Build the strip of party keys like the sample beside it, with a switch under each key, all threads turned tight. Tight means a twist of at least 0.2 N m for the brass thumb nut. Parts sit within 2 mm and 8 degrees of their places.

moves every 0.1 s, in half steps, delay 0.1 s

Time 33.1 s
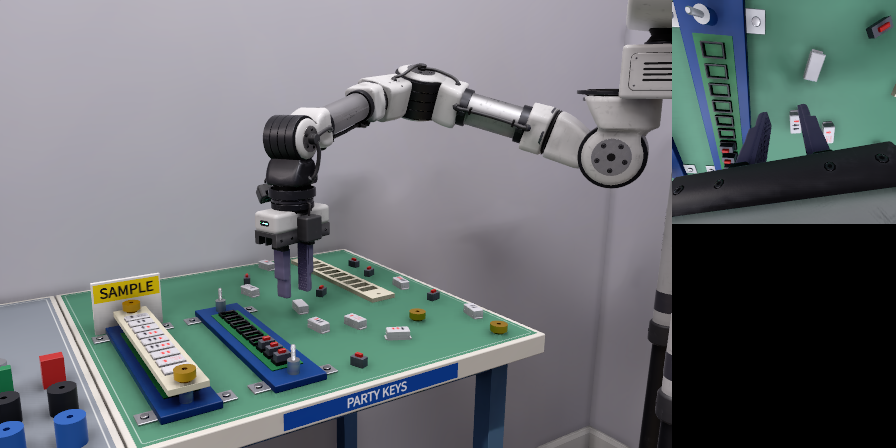C513 R482579480498600500565501576033e538507551

R528502602499472497500
R527508592499474497500
R522512579501478498500
R515518557500482500500e527516543
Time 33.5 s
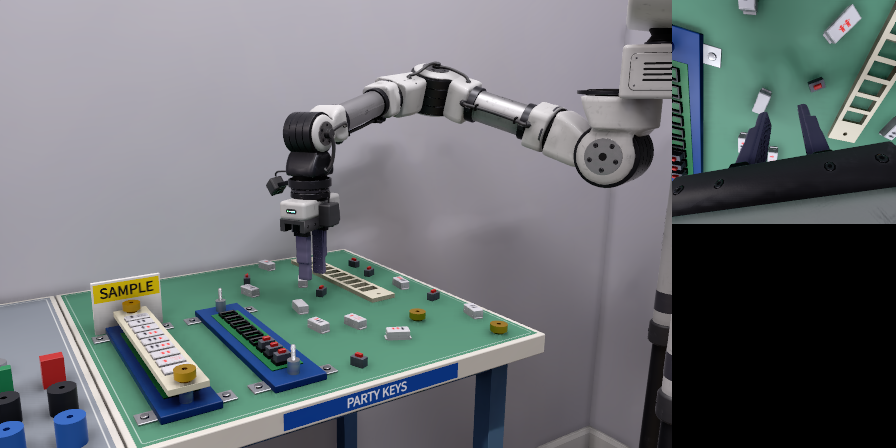C513 R488580501499600499548501588033e548506569

R509524539500486500500
R505524521500490500500
R503518508
hold
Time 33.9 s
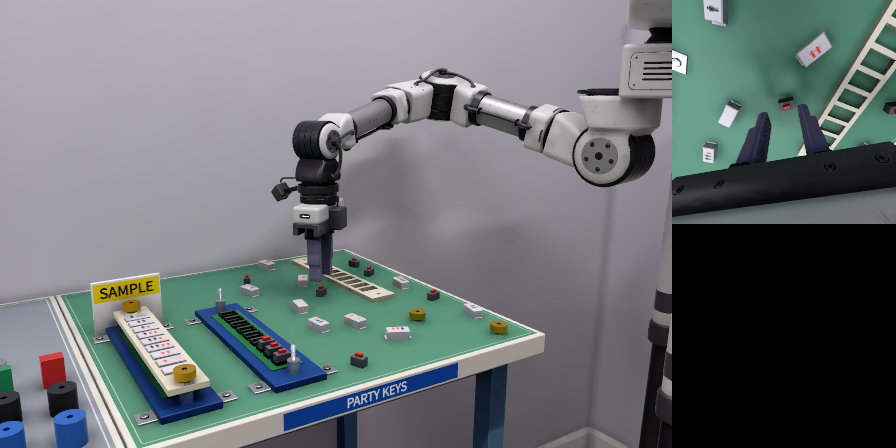C513 R491584511500600500538501592033e552509576

hold
R500500500
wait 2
R499506502500498500500
R498514504
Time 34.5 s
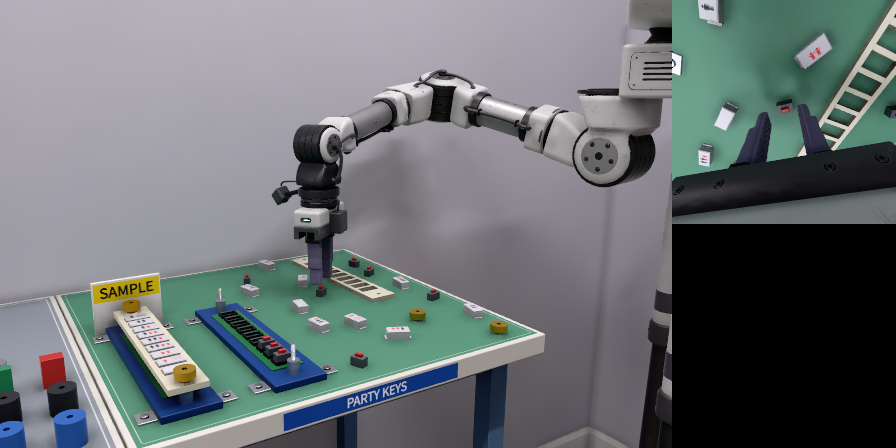C513 R491585511500600500538500593033e552510576

R499520502500498500500
R500522500
R500518500
R500512500
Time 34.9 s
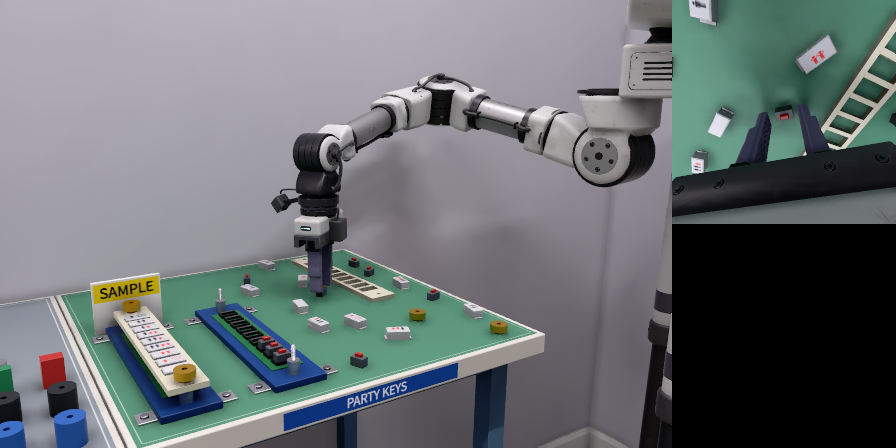C513 R491589511500600500536500593033e551511576

hold
hold
R500500500500500500492
hold
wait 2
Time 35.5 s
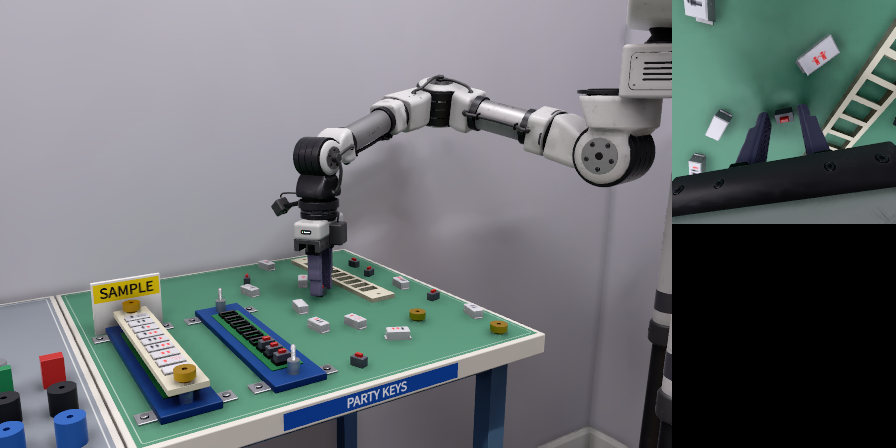C513 R491590511500600500536500593033e551512576

R500500500500500500492
hold
R500500500500500500492
hold
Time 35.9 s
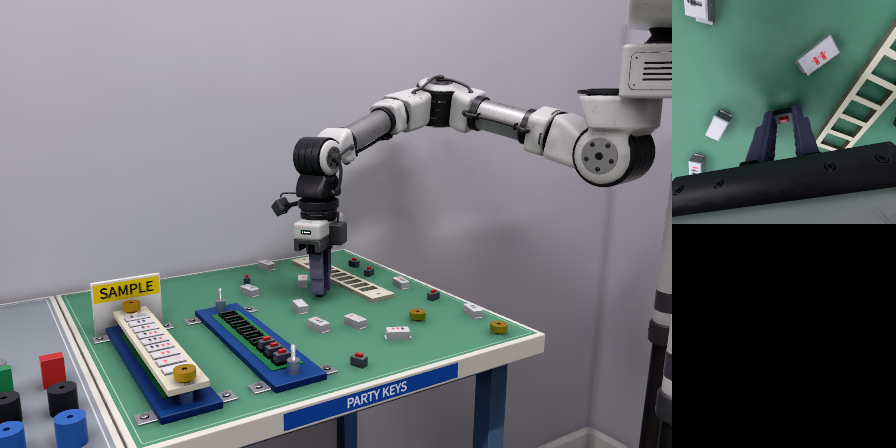C513 R491590511500600500536500593019e551512576

hold
hold
R500482500
R498464495500504500500
R491454473500512500500
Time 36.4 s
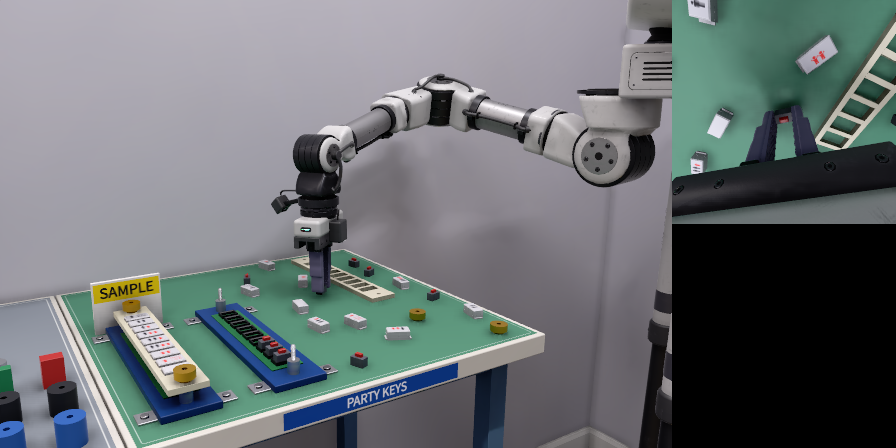C513 R491588511500600500537500593019e551512576

R481458445500522500500
R469474416501530498500
R462488395500534500500
R460498385502536501500
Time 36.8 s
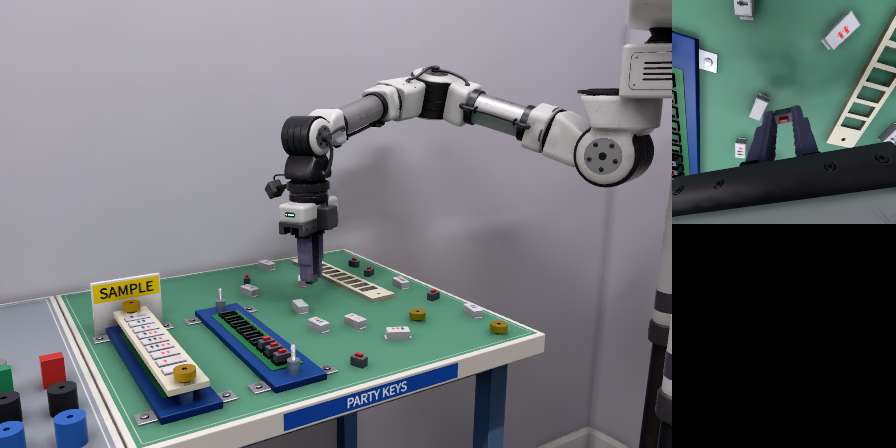C513 R486581498500600499552500585019e546508568

R461500383502536501500
R461502383501536503500
R460504385501536503500
R464504396501532503500
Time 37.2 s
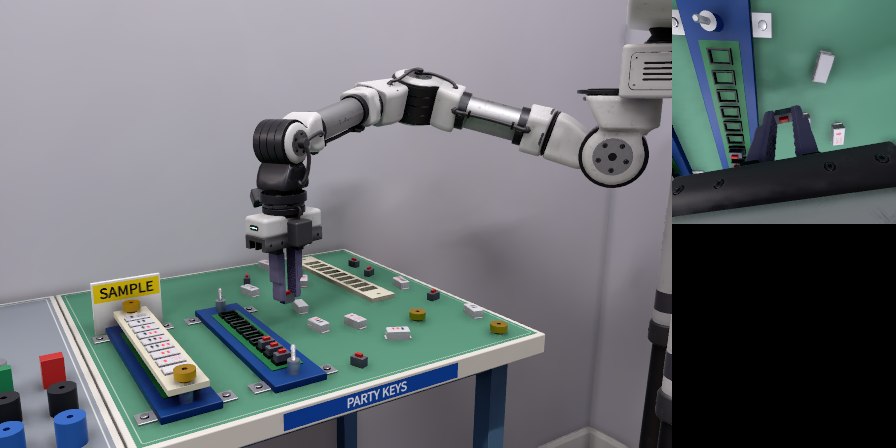C513 R477580474498600500573501569019e535509546

R468506409499528502500
R475508431499522502500
R483510451502518501500
R490514472502510501500
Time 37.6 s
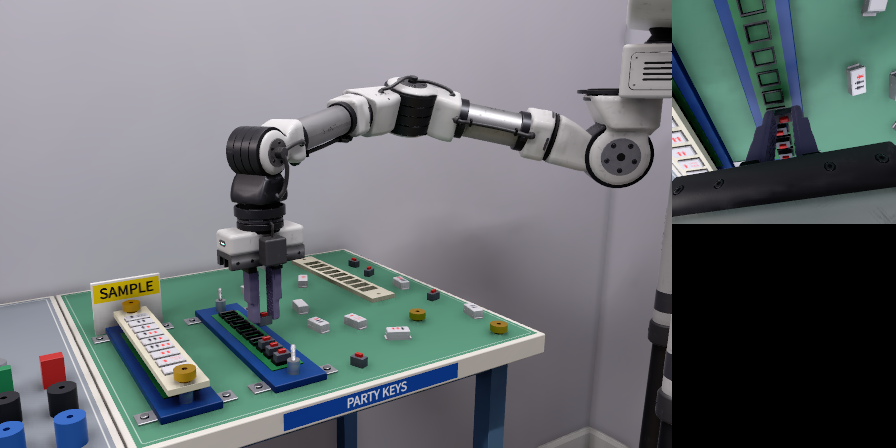C513 R471581456498600500584502554019e530512527

R495514488
R498510499
hold
hold
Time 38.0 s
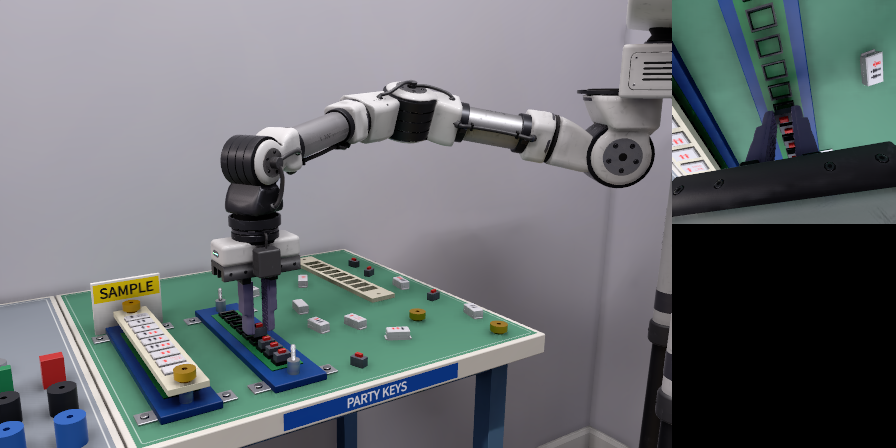C513 R470584453497600501586502551019e529514522

hold
R499504502
R499510502498502499500
R499512502
R500512500
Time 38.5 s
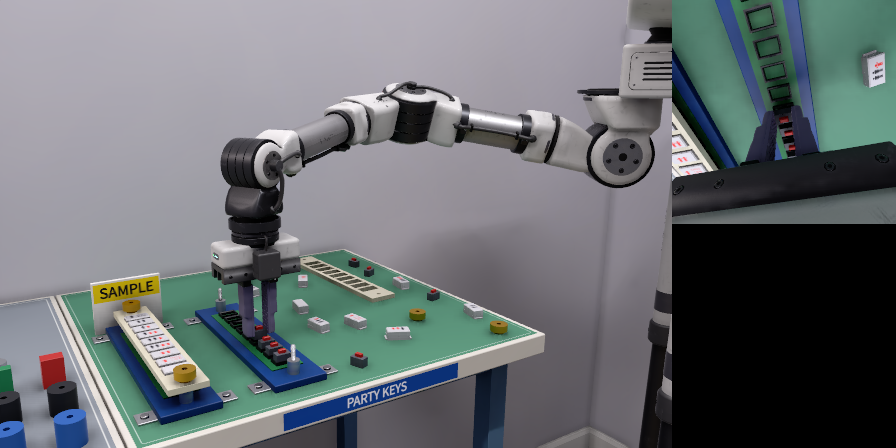C513 R470585454498600500586502551019e529515522

R500508500
R500508500
R500510500
R500508500
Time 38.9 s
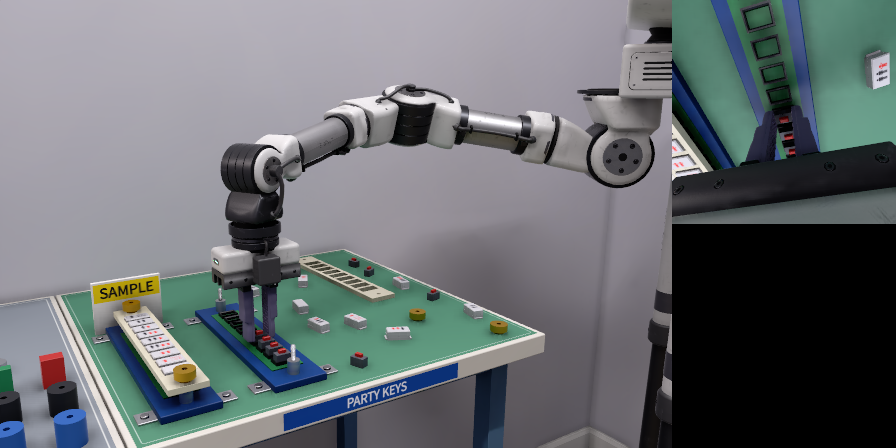C513 R470586454498600500586502551019e529516523

hold
hold
R500506500501500498511
R500504500
hold
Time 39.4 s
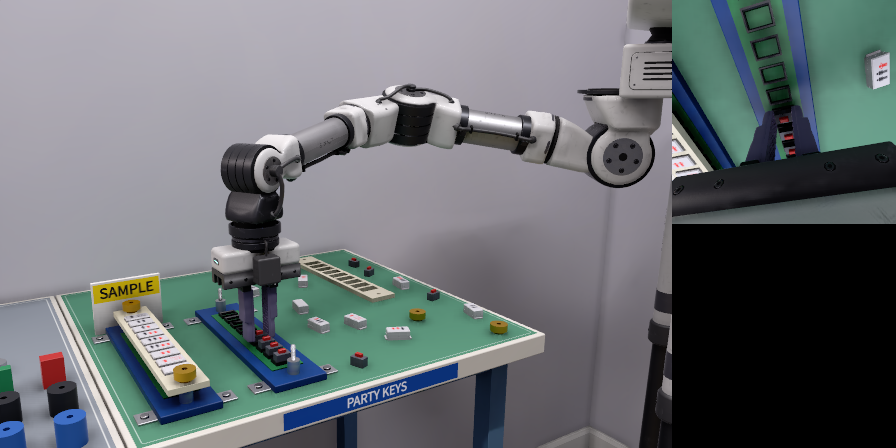C513 R470586454498600500586502551019e529516523

hold
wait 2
R500498500
hold
hold
